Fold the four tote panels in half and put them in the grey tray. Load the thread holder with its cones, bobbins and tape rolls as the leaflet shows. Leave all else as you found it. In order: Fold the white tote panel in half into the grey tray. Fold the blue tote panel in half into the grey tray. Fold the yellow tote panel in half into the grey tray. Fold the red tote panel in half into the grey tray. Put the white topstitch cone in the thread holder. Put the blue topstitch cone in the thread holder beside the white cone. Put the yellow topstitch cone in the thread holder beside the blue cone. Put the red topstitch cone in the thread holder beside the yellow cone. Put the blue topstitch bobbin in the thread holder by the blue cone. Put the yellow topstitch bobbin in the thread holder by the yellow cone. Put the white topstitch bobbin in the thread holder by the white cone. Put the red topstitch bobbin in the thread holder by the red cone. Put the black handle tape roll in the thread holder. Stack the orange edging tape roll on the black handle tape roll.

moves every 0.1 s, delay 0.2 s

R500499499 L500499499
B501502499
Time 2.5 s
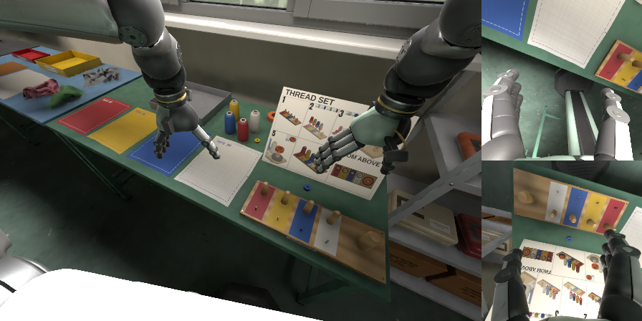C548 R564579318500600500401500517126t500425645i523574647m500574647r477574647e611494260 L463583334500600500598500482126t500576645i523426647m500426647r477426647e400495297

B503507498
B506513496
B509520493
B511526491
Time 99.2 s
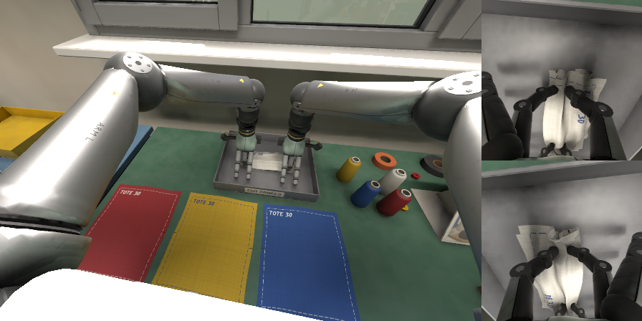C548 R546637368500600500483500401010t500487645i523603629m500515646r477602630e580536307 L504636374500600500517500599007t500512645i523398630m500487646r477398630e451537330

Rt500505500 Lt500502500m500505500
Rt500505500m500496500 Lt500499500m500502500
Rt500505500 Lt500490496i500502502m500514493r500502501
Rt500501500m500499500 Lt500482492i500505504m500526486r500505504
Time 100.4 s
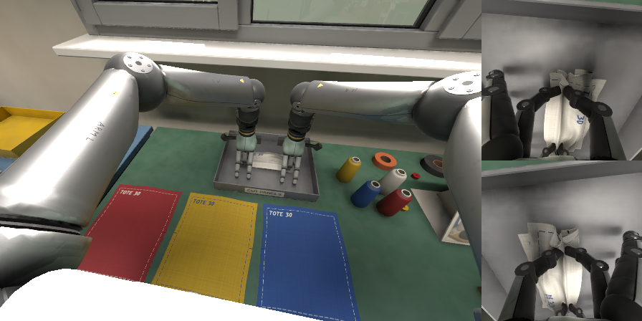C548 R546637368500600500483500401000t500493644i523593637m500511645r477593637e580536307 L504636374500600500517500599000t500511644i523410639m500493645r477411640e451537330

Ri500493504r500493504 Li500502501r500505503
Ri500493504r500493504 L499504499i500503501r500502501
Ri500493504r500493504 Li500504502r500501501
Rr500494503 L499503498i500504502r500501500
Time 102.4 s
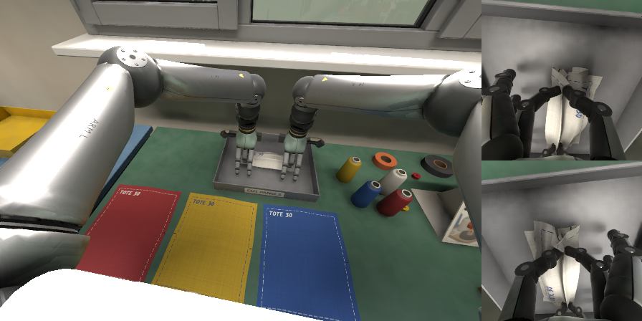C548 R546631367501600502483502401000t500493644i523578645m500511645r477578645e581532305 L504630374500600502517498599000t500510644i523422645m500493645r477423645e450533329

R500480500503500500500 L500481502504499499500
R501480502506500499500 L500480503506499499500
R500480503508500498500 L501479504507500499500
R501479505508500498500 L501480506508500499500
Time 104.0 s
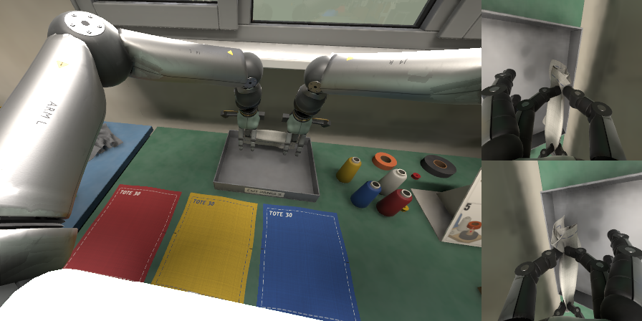C548 R549612386509588546485547413000t500493644i523578645m500510645r477578645e589522299 L508611394508588546514453587000t500511644i523422645m500493644r477423645e441523326

R501499508504500500500 L501499508504500499500
L501499503
L500499500501500500500
hold
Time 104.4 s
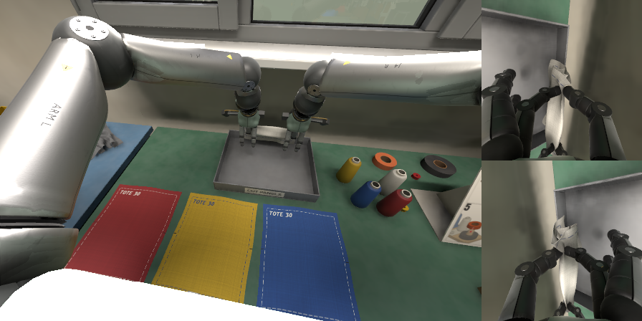C548 R550612391509585552485552416000t500493644i523578645m500510645r477578645e588523300 L508611398509585551514448584000t500511644i523422645m500493644r477423645e441524327

R500499499
hold
hold
hold
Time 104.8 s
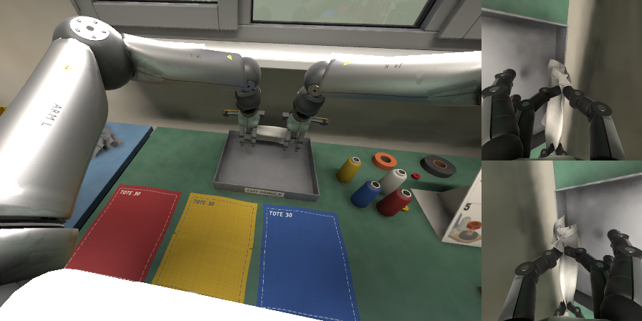C548 R550611391509585552485553416000t500493644i523578645m500510645r477578645e588523300 L508611398509585552514447584000t500511644i523422645m500493644r477423645e441524327

hold
hold
hold
Le504498499
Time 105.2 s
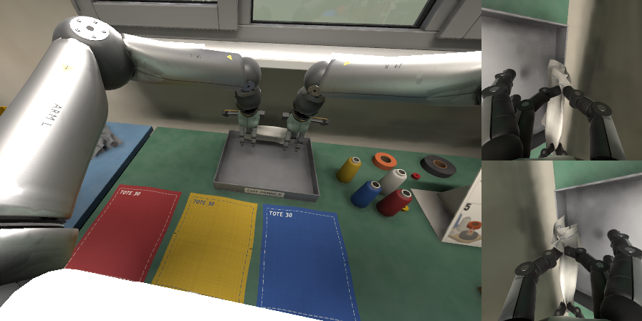C548 R550612391509585552485553416000t500493644i523578645m500510645r477578645e589523300 L508611398509585552514447584000t500511644i523422645m500493644r477423645e441524327

Le506495498
Le508492497
Le509490496
R500500498 L499500498e509491496
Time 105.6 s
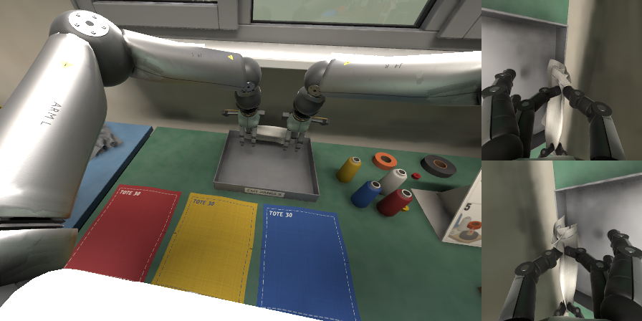C548 R550611391509585552485553416000t500493644i523578645m500510645r477578645e589523300 L509611398509585552514447584000t500511644i523422645m500493644r477423645e443521326

R499503498499499500500 L499502498499500500500e508497498
R499505497498499500500 L500505497497500500500e506502500
R499507497496500501500 L499507496496500501500
R499508496495500501500 L499507495495500501500
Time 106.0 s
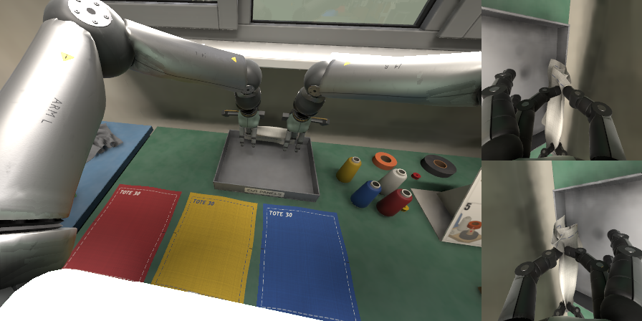C548 R550613390509586550486551415000t500493644i523578645m500510645r477578645e588523300 L508612398509586550514449585000t500511644i523422645m500493644r477423645e445518325

R498509494494500501500 L499508493494500501500
R498508492493500501500 L499508492493500501500
R498506491492500501500 L499506491492500501500
R498505490492500501500 L498505490491500501500
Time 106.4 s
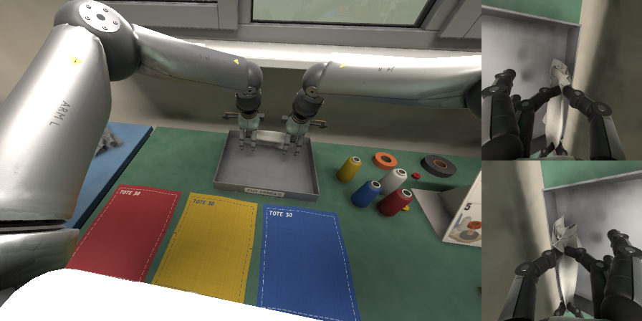C548 R549617388507590542485543411000t500493644i523578645m500510645r477578645e587525301 L508616395507590542515457589000t500511644i523422645m500493644r477423645e447520325

R499505489491500502500 L498505490491500501500
R498505489491500502500 L498505489492500502500
R498505489492500501500 L498505489492500502500
R498504489492500501500 L497505489492500502500
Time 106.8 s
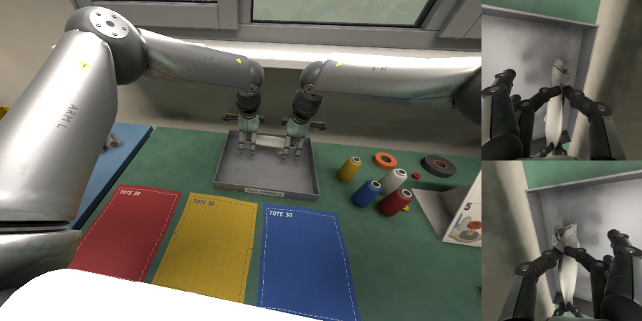C548 R549620383505595530484530406000t500493644i523578645m500510645r477578645e585527303 L508619391505595530516470594000t500511644i523422645m500493645r477423645e449522326

R498503489492500501500 L497504489492500501500
R498503488492500501500 L498503488491500501500
R498503488491500501500 L498503488491500501500
R499504489491500501500 L498504489492500502500
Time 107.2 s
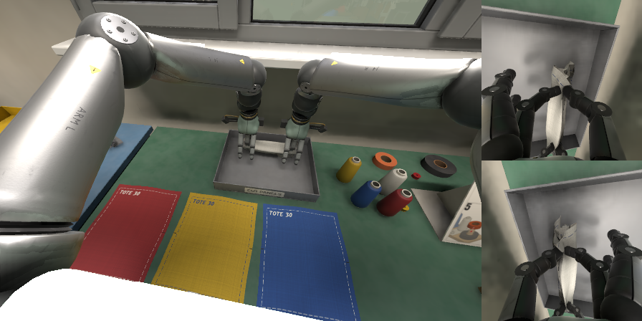C548 R548622378503598518484518403000t500493644i523578645m500510645r477578645e582528304 L507621386503598517516483597000t500510644i523422645m500493645r477423645e452524326

R499505490492500502500 L498505491492500502500
R499506492492500502500 L499505493491500501500
R499507494491500501500 L499506494491500501500
R499508497492500501500 L498508496492500502500
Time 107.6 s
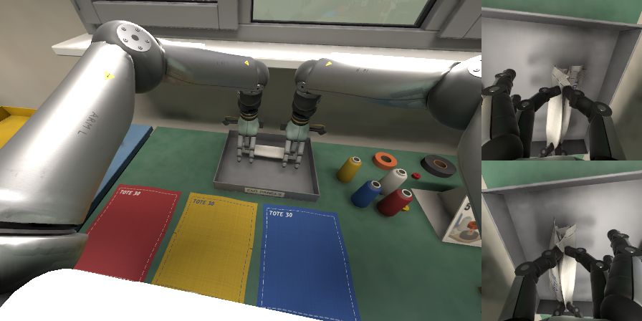C548 R547624374500600505484505401000t500493644i523578645m500510645r477578645e578530306 L506623382501600504517496599000t500510644i523422645m500493645r477423645e456526326

R499509498492500501500 L499509498493500502500
R501510500493500501500 L499511501494500501500
R501510503495500501500 L500511503495500501500
R500510504 L501510503497500501500
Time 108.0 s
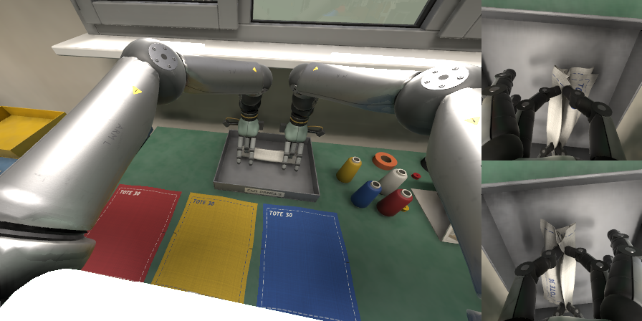C548 R547629374499600493484493402000t500493644i523578645m500510645r477578645e569535309 L506628382499600493517507598000t500510644i523422645m500493645r477423645e464533326

R500508503499500500500 L501508502499500500500
R500507500 L500507501
R500505499 L499505500
R500503498 L499504498
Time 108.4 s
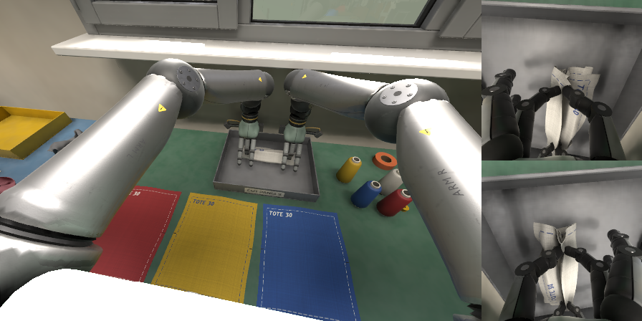C548 R547633376498599490484490402000t500493644i523578645m500510645r477578645e562541310 L506632383498599490517510598000t500510644i523422645m500493645r477423645e469538325

R500501498 L499501498
hold
hold
hold
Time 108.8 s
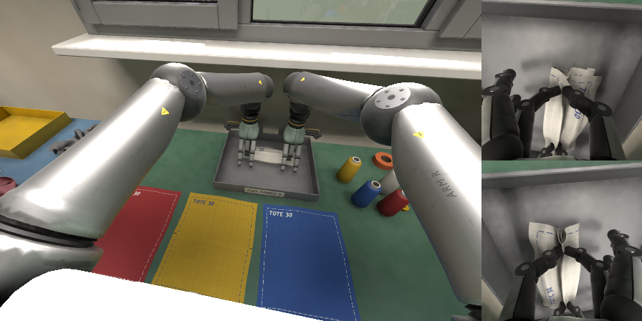C548 R547634376498599490484490402000t500493644i523578645m500510645r477578645e562541310 L506633383498599490517510598000t500510644i523422645m500493645r477423645e470539325

hold
hold
R500499497
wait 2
R500499497
R500497497 L499498497
R500495496 L499496497
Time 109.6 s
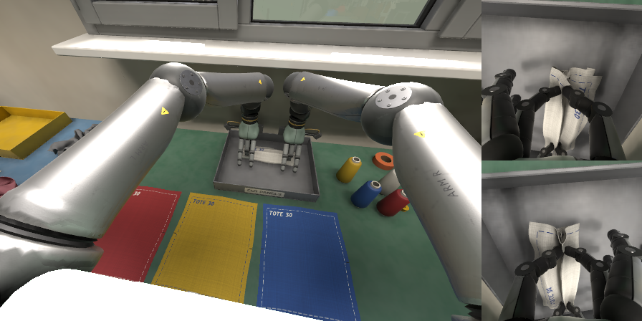C548 R547634376498599490484490402000t500493644i523578645m500510645r477578645e562541310 L506633383498599490517510598000t500510644i523422645m500493645r477423645e470539325

R500494494 L498494495
R500493493 L498492494e498500501
R500492492 L497492493e497500501
R499493491499501500500 L498494491499501500500
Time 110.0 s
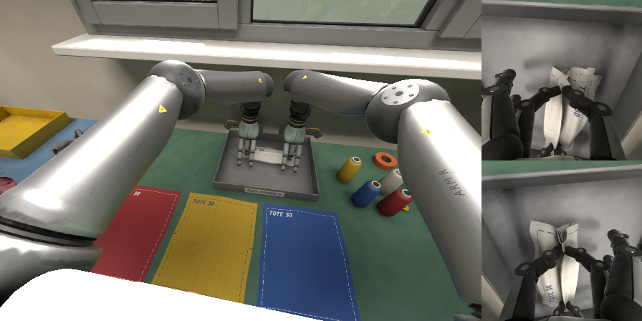C548 R547632375498599490484490402000t500493644i523578645m500510645r477578645e565539310 L506631382498599490517510598000t500510644i523422645m500493645r477423645e468537325

R499495491 L498495490
R498496490498500500500 L497496490498500500500
R498497489498500500500 L497497491
R498498490498500500500 L498498491498500500500
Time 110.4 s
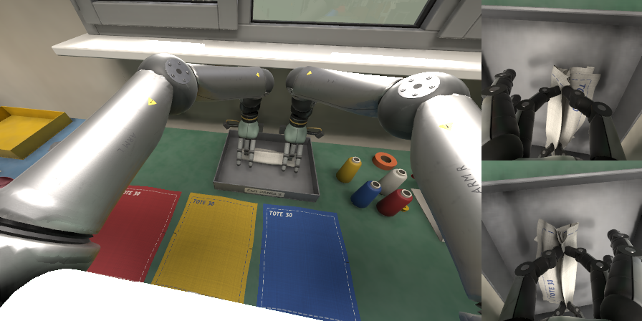C548 R547630372498599489483489402000t500493644i523578645m500510645r477578645e568536309 L505629379498599489517511598000t500510644i523422645m500493645r477423645e465535326

R499498492 L498498492
R500499494499500500500 L499499493499500501500
R500499495 L499499495
hold
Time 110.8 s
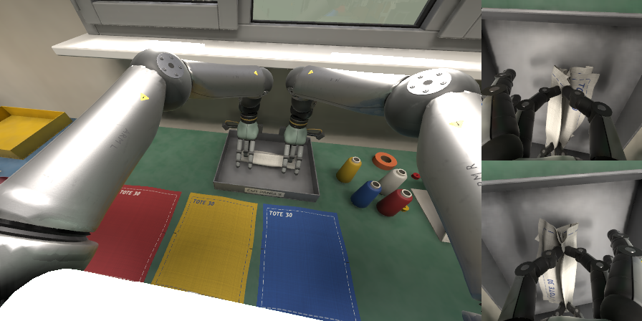C548 R546629369498599487483486402000t500493644i523578645m500510645r477578645e569535309 L505629377498599487517514598000t500510644i523422645m500493645r477423645e463534326

hold
hold
hold
R500500499 Lt500481490r500499500
R499500499500500501500t500511493i500506497m500479489r500506497 L499499498500499499500t500489494i500494497m500518490r500493497
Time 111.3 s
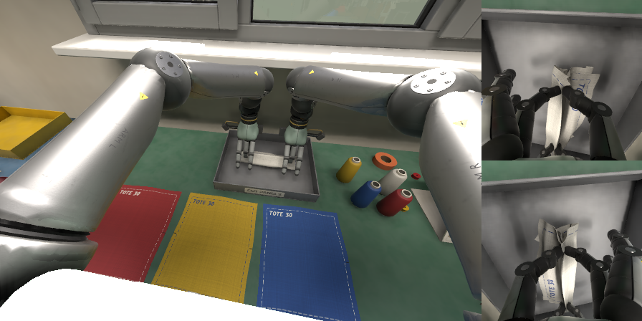C548 R546629368498599486483486402000t500493644i523578645m500510645r477578645e569535309 L505629376497599486517514598000t500510644i523422645m500493645r477423645e463534326

Rt500493499i500516491m500499498r500514492 Lt500505499i500486492m500498498r500486492
Rt500481501i500518489m500514501r500519489 Lt500516501i500481489m500483502r500481488
R500499498t500479501i500517489m500517502r500517489 L499499498501500500500t500518501i500483489m500480502r500486491
R500498498501500500500t500481501i500513491m500517502r500512491 Lt500516502i500488491m500482503r500488491
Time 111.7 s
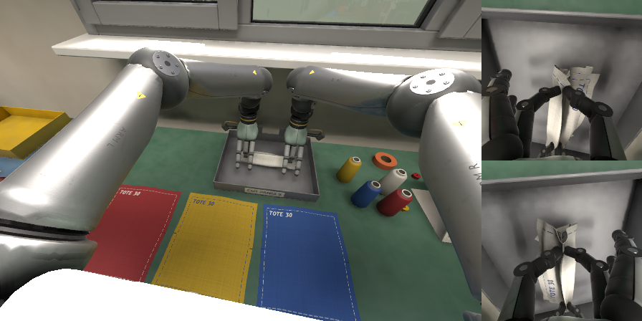C548 R546629368497599486483486402005t500488644i523590638m500511644r477590639e569536309 L505629376498599486516514598006t500514643i523410639m500490644r477411639e462534326

R500498498502500499500t500491500m500508501 L499498499501500500500t500508501m500492501r500492494
R500497498r500504496 L500497498502500500500i500496496
R500496497502500500500 L499496497503500500500
R500495497504500500500r500503497 L499495497504500499500
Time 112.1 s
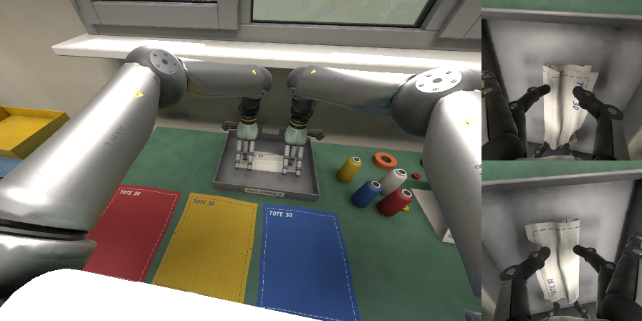C548 R546629368498599488483488402037t500472645i523601630m500526647r477600631e571535308 L505628376498599488517512598036t500528645i523399631m500474647r477398630e461533327

R500493496505500499500i500502498m500499500r500503498 L499493496504500499500
R499491495505500499500 L499491496504500499500i500498498
R498487494505500499500r500503497 L499487495506500499500
R498484493506500499500 L499484492506500499500
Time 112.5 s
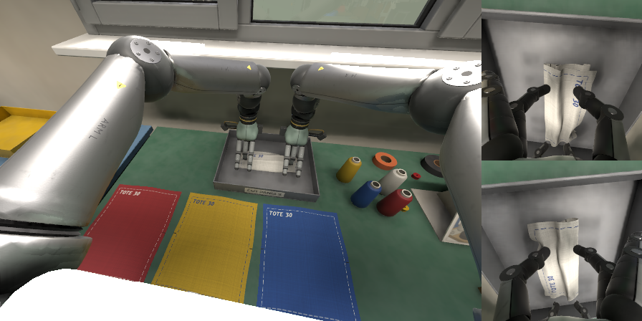C548 R546626367499600494483494402036t500472645i523601631m500526647r477601631e577532306 L504626375499600494517506598036t500528645i523401633m500474647r477397629e455529327

R498481488506500499500r500501499 L498481488506500499500
R498480483505500499500 L497479484505500499500i500497498
R497480480503500500500e514483489 L497480480503500499500
R496482478502500500500e512486490 L496482477502500500500i500496496
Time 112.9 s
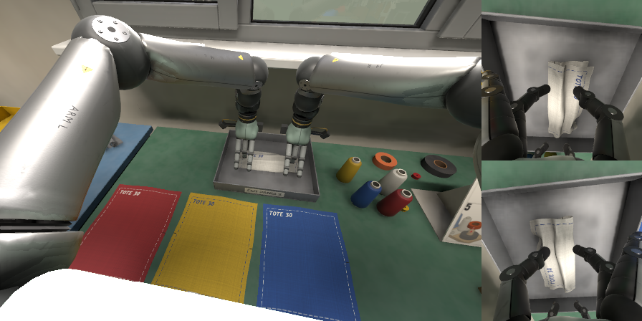C548 R545618363501600503483503401036t500472645i523601631m500526647r477603629e586525302 L504618371501600503517497599036t500528645i523402633m500474647r477397629e446522326

R496486477e511491492 L496486477501500500500i500497497
R496491478e508491493 L496490479
R497495486e503493496 L497495486
hold
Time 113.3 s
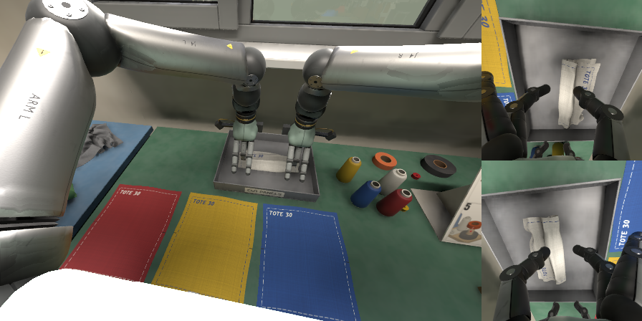C548 R543613354501600505483505402036t500472645i523601631m500526647r477603629e591520298 L502612362501600506517494598036t500528645i523398630m500474647r477397629e439517324

hold
hold
hold
R500499498
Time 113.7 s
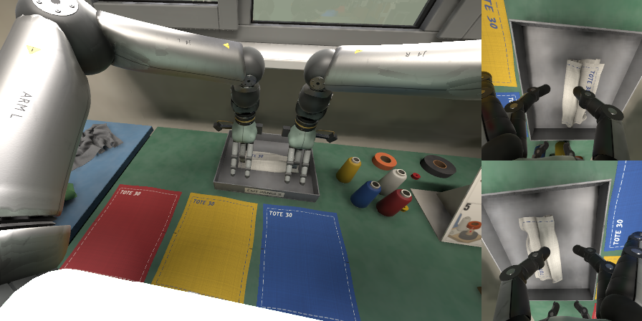C548 R543613353501600505483505402036t500472645i523601631m500526647r477603629e591519297 L502612360501600505517495598036t500528645i523398629m500474647r477397629e438517324

R501500500 L500500500
R502502503 L501502503
R503505507 L502506507
R505507510499500500500 L502508510499500500500
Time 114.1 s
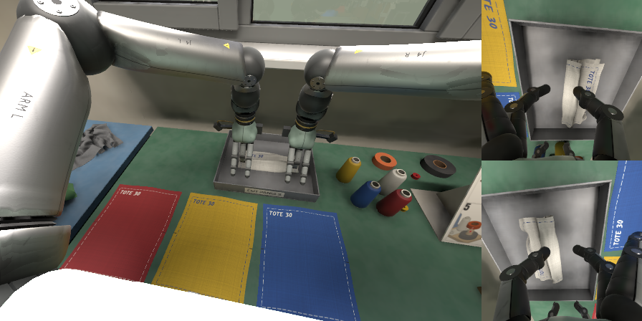C548 R544613354501600505483505402036t500472645i523601631m500526647r477603629e591519298 L502612361501600505517495598036t500528645i523398629m500474647r477397629e439517325

R506509511 L502510511
R506511512 L502512512499500501500
R505513511499500500500 L502514511
R504513510 L502515510499500500500
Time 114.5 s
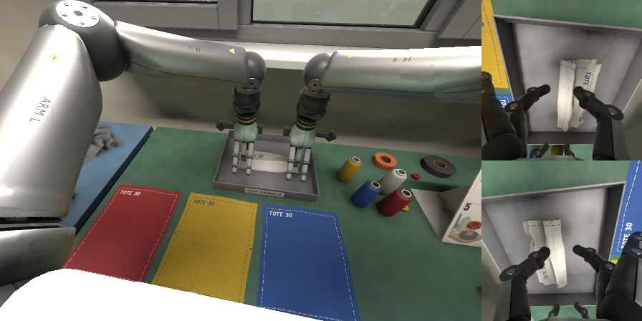C548 R546617359501600503483504402036t500472645i523601631m500526647r477603629e589523299 L503617366501600503517497599036t500528645i523398629m500474647r477397629e443521326

R503514508499500500500 L501515509
R502515507 L500515507499500500500
R501516505499500500500 L501515506
R500517503 L501517504499500500500
